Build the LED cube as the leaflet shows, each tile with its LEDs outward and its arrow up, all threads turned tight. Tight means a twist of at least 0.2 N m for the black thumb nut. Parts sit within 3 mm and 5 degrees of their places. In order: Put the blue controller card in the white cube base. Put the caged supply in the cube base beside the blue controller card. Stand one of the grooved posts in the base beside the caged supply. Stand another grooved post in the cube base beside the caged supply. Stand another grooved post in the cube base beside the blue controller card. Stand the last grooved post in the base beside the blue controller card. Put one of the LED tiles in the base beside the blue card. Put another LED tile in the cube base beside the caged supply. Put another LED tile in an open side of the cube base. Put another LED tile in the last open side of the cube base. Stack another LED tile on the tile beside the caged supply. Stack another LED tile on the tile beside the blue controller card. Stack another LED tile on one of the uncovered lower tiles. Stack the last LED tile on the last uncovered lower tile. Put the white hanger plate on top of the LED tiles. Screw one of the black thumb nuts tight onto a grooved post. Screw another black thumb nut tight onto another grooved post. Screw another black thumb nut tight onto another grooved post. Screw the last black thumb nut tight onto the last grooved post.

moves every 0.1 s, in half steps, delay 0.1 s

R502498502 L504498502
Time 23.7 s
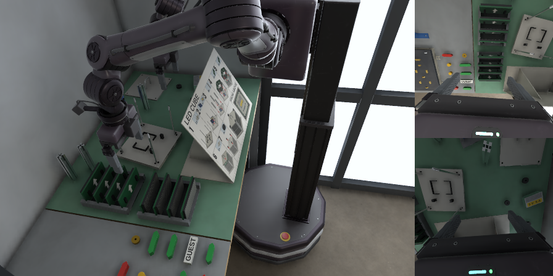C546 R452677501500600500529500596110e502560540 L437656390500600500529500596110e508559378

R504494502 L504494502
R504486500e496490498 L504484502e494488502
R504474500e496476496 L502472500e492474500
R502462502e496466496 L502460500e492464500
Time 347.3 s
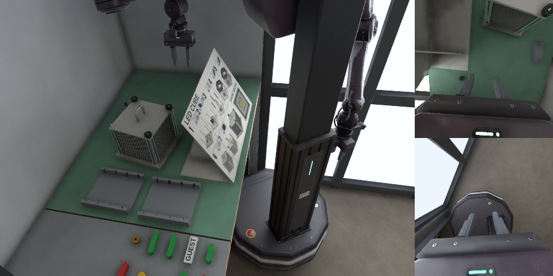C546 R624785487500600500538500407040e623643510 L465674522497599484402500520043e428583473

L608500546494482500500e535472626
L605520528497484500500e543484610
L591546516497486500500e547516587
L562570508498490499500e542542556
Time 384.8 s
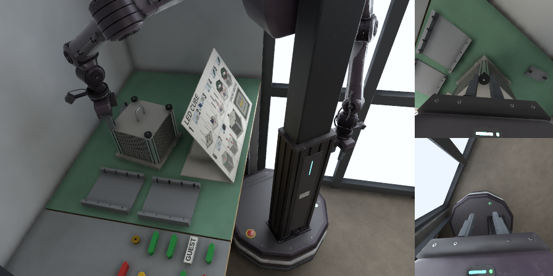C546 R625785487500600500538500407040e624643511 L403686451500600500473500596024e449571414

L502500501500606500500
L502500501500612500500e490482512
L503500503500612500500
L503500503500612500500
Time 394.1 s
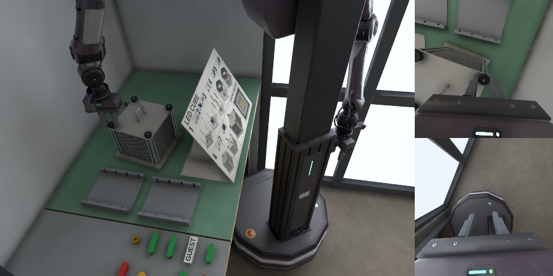C546 R625785487500600500538500407040e624643511 L403686451499600499403500523026e439554429

hold
hold
hold
hold
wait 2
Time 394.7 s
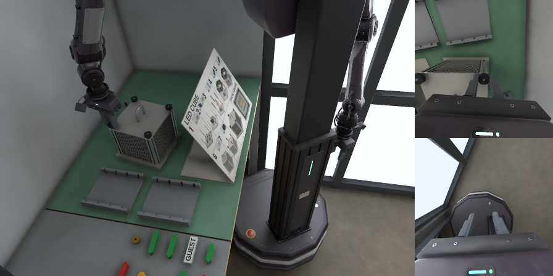C546 R625785487500600500538500407040e624643511 L403686452500600500412500547024e439553430

hold
L503498497500530500500
L503498497499554502500
L501498498499538502500
L503498500500514500500
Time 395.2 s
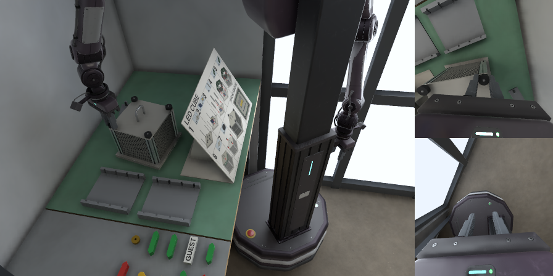C546 R625785487500600500538500407040e624643511 L403686451500600500425500566024e439553430

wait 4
L504498501
hold
hold
L504498501500502500520
hold
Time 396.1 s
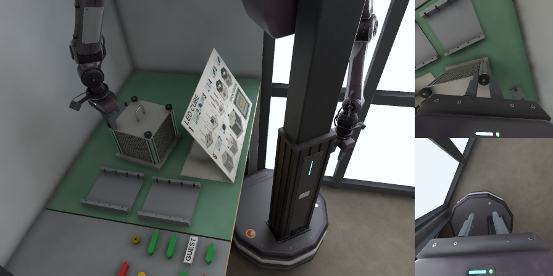C546 R625785487500600500538500407040e624643511 L403686451500600500427500568024e439553431

hold
hold
L503498500
hold
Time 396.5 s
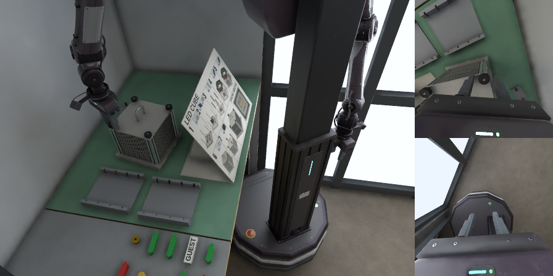C546 R625785487500600500538500407040e624643511 L403686451500600500427500568044e439553431

hold
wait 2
L503488500
L503474500
L501452498
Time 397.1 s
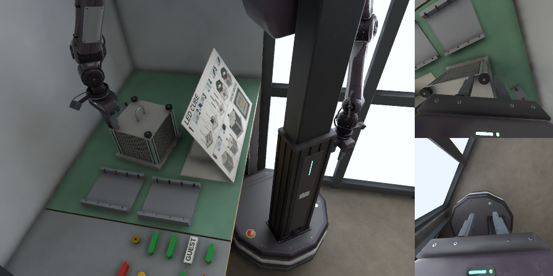C546 R625785487500600500538500407040e624643511 L403686451500600500427500568044e439552430

L503436500e527460481
L503428500e530460480
L503432500
L503448500
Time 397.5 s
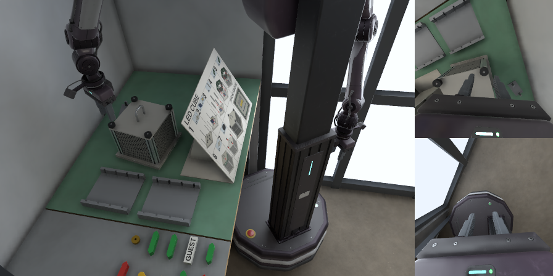C546 R625785487500600500538500407040e624643511 L403673451500600500427500568044e444544427

L503468500
L500486500
hold
L503498500
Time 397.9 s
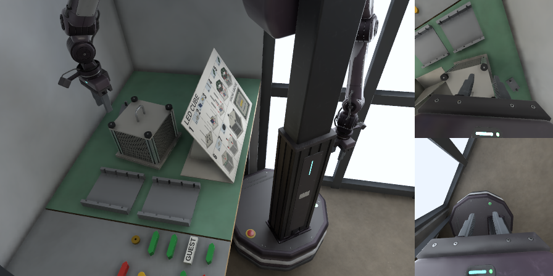C546 R625785487500600500538500407040e624643511 L403665451500600500427500568044e448539426

hold
hold
L510500498500492500500
L518502494500480500500
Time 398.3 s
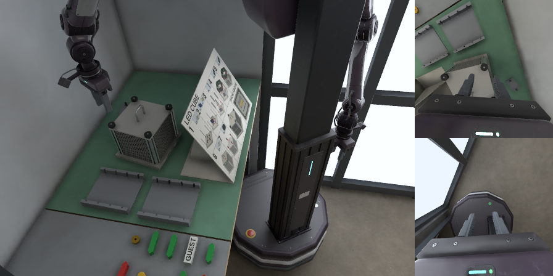C546 R625785487500600500538500407040e624643511 L404665451500600500427500568044e448539426

L532506487500460500500
L545510481500442500500
L559514474502426501500e527500468
L567514470500414500500e531504463
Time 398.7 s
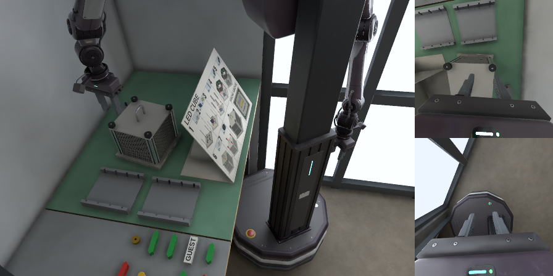C546 R625785487500600500538500407040e624643511 L411667448500600500407500538044e450538423

L573516470500408500500
L573516470500406500500
L570516473500410500500e534502469
L566516475500416500500e534506469
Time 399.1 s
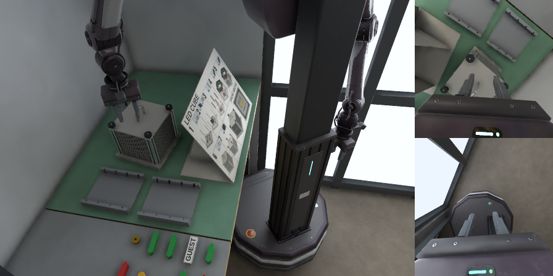C546 R625785487500600500538500407040e624643511 L427671441500600500405500469044e457538416

L552516479500430500500
L540518484500448500500
L523524491500472500500
L510526498500490500500
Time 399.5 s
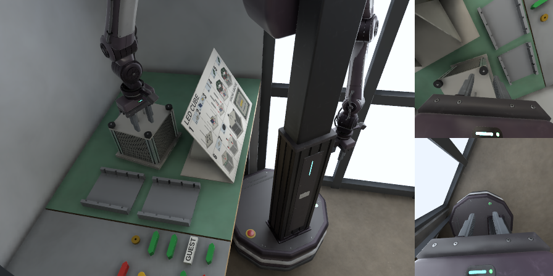C546 R625785487500600500538500407040e624643511 L437675437500600500430500429044e463540411

L502516501
hold
hold
hold
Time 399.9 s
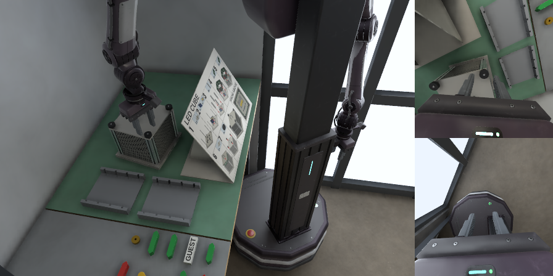C546 R625785487500600500538500407040e624643511 L437679437500600500432500427044e461542411

L503506500
L503516500
L502524501
L500528503e483524501
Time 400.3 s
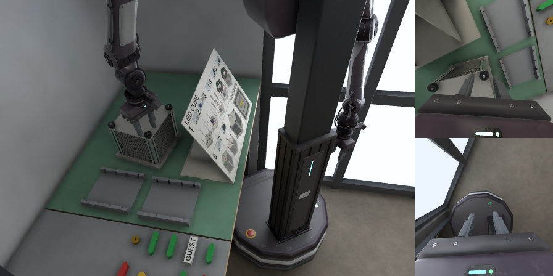C546 R625785487500600500538500407040e624643511 L437681436500600500431500427044e460543411

L502524501
L502516501
L503506500
hold
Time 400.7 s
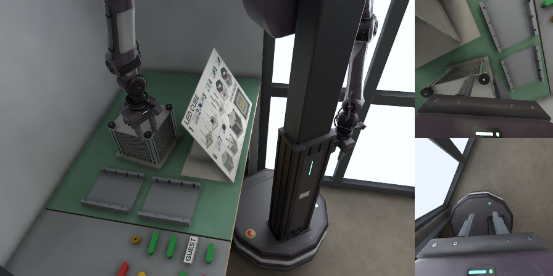C546 R624785487500600500538500407040e623643510 L437686437500600500431500427044e456548412

hold
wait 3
L500500500
hold
hold
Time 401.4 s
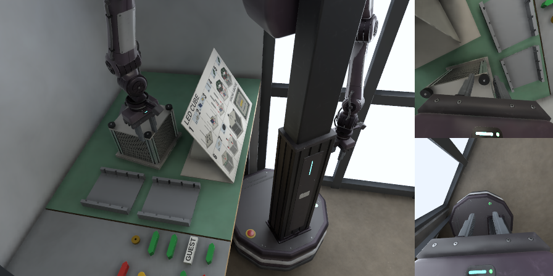C546 R625785487500600500538500407040e623643510 L437686437500600500431500427044e456548412

hold
L502498501500500500460
L502498501500500500460
L502500501500500500460
L502500501500500500460
hold
